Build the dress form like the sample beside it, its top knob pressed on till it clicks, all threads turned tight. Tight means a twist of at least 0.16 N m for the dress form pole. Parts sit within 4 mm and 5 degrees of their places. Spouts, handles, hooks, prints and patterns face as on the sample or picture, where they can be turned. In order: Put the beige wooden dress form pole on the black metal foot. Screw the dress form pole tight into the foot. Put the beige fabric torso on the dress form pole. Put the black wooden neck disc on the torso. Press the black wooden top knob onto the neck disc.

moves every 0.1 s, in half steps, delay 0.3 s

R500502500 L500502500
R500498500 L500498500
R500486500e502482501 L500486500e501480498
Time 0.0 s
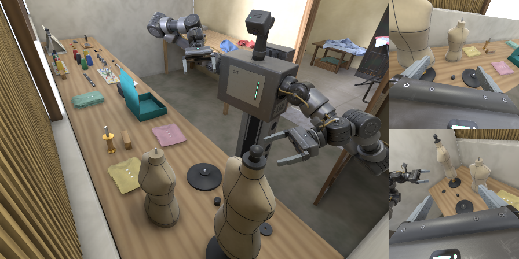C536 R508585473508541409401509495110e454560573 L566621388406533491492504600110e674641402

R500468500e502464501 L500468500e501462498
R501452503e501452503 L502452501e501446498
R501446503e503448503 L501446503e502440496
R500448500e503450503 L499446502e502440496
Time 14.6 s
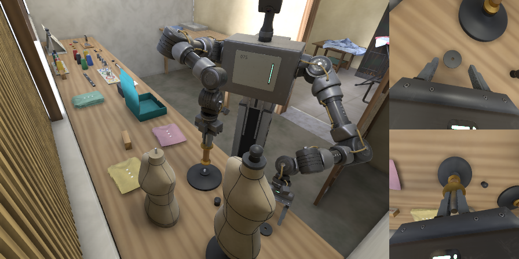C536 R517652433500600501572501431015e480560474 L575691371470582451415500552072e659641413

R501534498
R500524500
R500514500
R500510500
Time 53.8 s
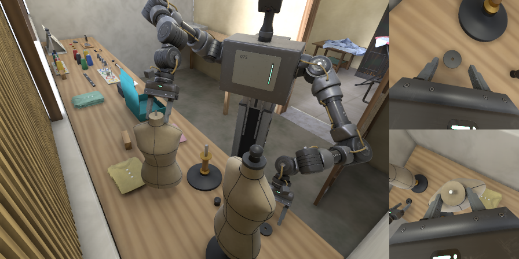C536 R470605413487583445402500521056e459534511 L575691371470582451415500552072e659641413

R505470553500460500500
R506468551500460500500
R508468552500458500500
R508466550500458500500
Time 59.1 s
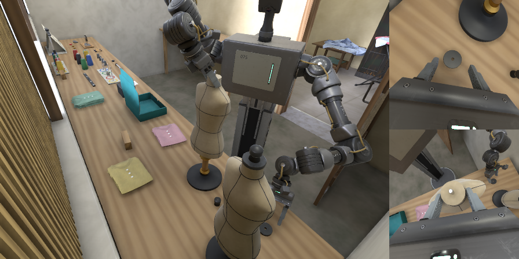C536 R519579433553582521537500407056e485522497 L575691371470582451415500552072e659641413

hold
R500500504
hold
hold
R499500502
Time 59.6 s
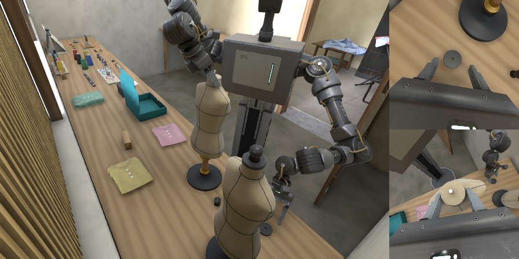C536 R519579433553582521537500407056e485522497 L575691371470582451415500552072e659641413

hold
R499504502
R497510501
R496522500
R493534497
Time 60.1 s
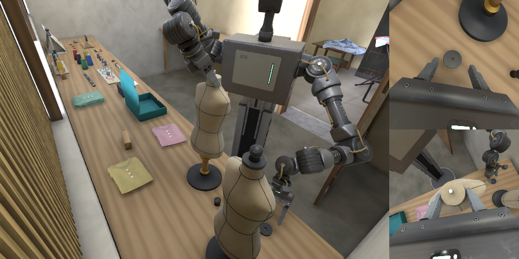C536 R519579434553582521537499407056e485522497 L575691371470582451415500552072e659641413

R491544496
R489546495
R491542496
R495532498
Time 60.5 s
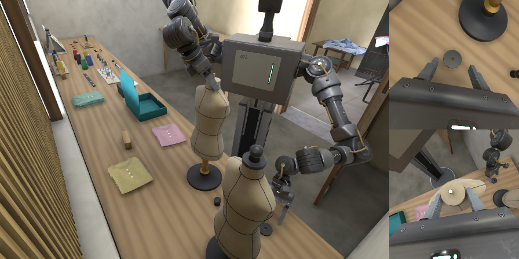C536 R518584433553582521537500407056e483524496 L575691371470582451415500552072e659641413

R498522499
R500512500
hold
hold
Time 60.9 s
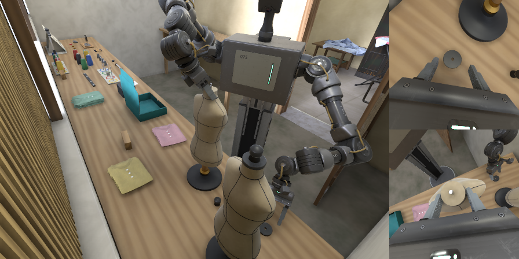C536 R517592432553582521537500407056e482527494 L575691371470582451415500552072e659641413

R499504502
hold
hold
R500500500
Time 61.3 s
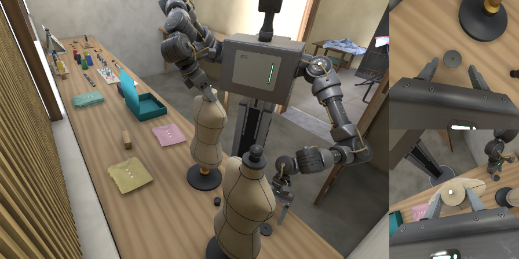C536 R517593432553582521537500407056e482527494 L575691371470582451415500552072e659641413

hold
hold
hold
hold
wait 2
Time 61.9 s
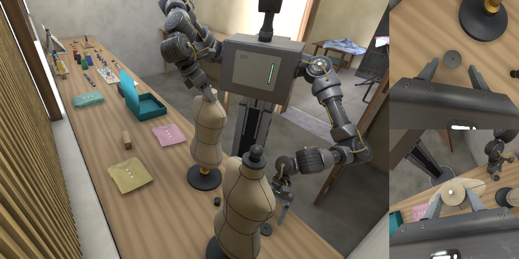C536 R517593432553582521537500407056e482527494 L575691371470582451415500552072e659641413

hold
R500500500500500500518
R500502500
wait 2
L500502500500500500493
R497500501 L499506497
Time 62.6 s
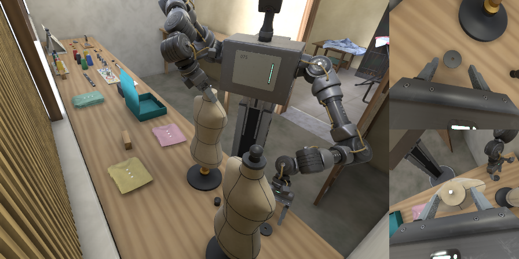C536 R517593432553582521537500407074e482527493 L575691371470582451415500552072e659641413

R496496500 L497512492
R488482497498500499500 L494522484
R477468492 L491530476
R468454492499506502500 L491532476
R462446496499512502500 L492530479
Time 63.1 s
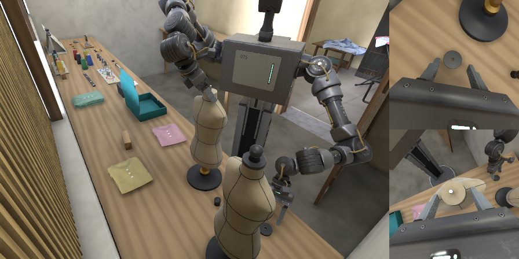C536 R516592432553582521537500407074e482527494 L574692370470582451415500552065e659642413

R461442504499520502500 L493522486
R460442515498528504500 L495514491
R460448526498534504500 L497508497500500500500
R458452530499538502500
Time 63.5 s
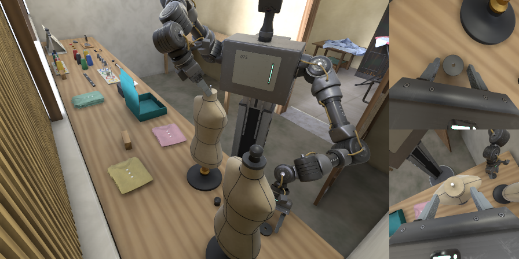C536 R510582430553583518532500405074e483523497 L572698365470582451415500552065e657643414

R454456530497540501500
R447462526498540499500
R442466522498540499500
R435470517499540497500
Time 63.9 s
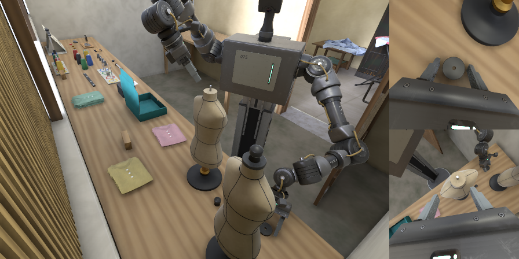C536 R502572435554584504509499400074e476518510 L572699364470582451415500552065e657643414

R433474512499538497500
R431478508500538496500
R430480506499540493500
R428482505497540492500
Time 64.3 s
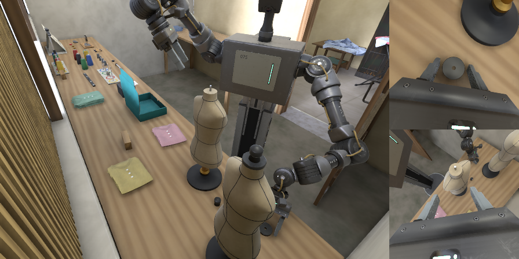C536 R490565439554583488482498402074e470517521 L572699364470582451415500552065e657643414

R430484504497536492500
R437486503499532493500
R453490501500524496500
R471494500499516497500
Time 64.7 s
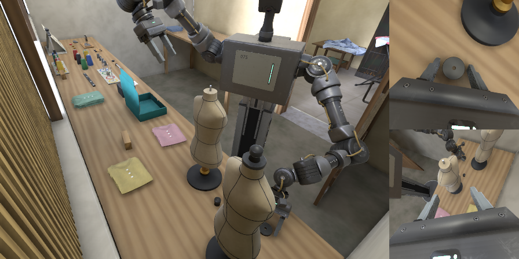C536 R476560440553580473456498410074e464520528 L572699364470582451415500552065e657643414

R485498500499508497500 L500502500
hold
hold
hold
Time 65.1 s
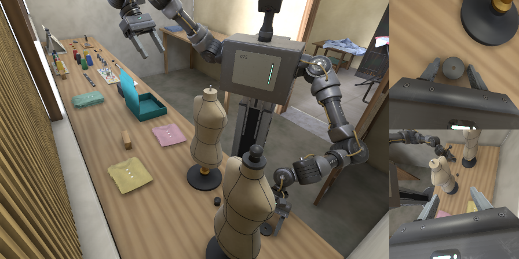C536 R467558441551578464443500418074e462521531 L572699364470582451415500552065e657643414

hold
hold
hold
R502502501
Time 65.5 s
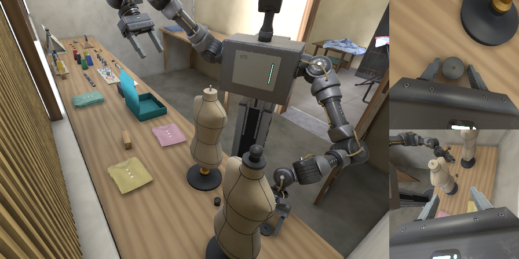C536 R467558441551578464443500418074e462521531 L572699364470582451415500552065e657643414

R503500499
hold
hold
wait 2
L500502500500500500460
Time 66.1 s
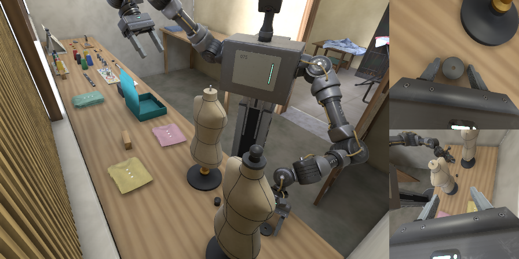C536 R467558440551578464443500418074e462521531 L572699364470582451415500552065e657643414

L500502500500500500460
L500502500500500500460
L500502500500500500460
L500500500500500500490
L500494500500500500490
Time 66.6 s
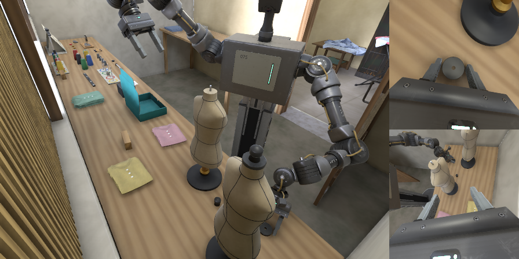C536 R467558440551578464443500418074e462521531 L572699364470582451415500552053e657643414

L499482502500500500490
L495462506500502500500
L490442513500506500500
L483420523500512500500
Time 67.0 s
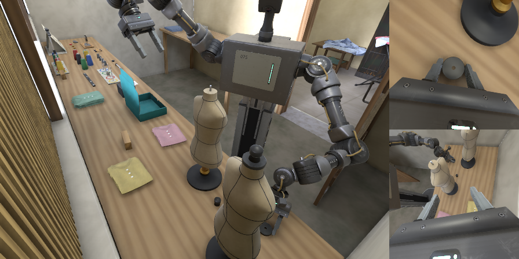C536 R467558440551578464443500418074e462521530 L572698364470582451415500552052e656642413

L476408533500514500500e474452464
L471398540500516500500e470422449
L469398545501518498500e470398440
L468400547501518498500e469384442
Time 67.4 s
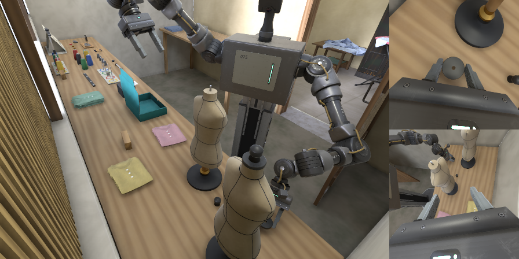C536 R467558440551578464443500418074e462521530 L570685368467581452418500557052e654637409

L467402549503518499500e467378450
L467400549503518499500e469370457
L469400550503520499500e468366468
L468400552501520498500e469366477
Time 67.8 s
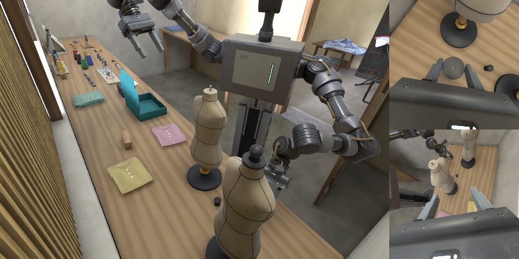C536 R467558440551578464443500418074e462521530 L563665376462581456425500566052e648617399

L468398552501520498500e472360485
L466398553501518498500e471356496
R499504502 L466402551502518501500e477360507
L466400553502518501500e479362517
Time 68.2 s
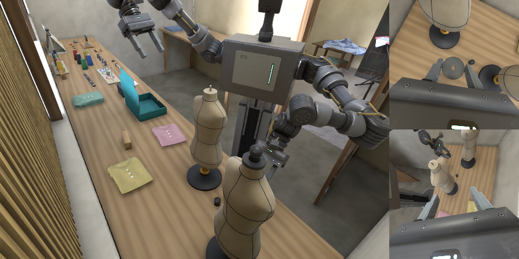C536 R467558440551578464443500418074e462521531 L557645386457581461434500575052e642591394

L466400551500520500500e483362528
L466402553500520500500e486364537
L466402553500518500500e487382540
L466402553503518499500e484408537
